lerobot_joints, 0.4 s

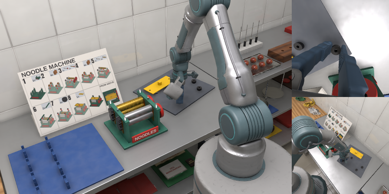R joints 24 36 114 0 30 -68, 483 -206 52, 0 0 -100, -69 72 0, 24. Torso joints 233. Base. Camera -325 705 928, 62 -54 -57, -68 -73 -5
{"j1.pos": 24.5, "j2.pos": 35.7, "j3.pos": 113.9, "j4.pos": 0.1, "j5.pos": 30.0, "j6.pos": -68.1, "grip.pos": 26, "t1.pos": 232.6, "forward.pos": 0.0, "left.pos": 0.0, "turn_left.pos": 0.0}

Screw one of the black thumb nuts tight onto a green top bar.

{"j1.pos": 18.7, "j2.pos": 26.0, "j3.pos": 119.5, "j4.pos": -0.4, "j5.pos": 34.2, "j6.pos": -108.7, "grip.pos": 0, "t1.pos": 232.6, "forward.pos": 0.0, "left.pos": 0.1, "turn_left.pos": 0.0}
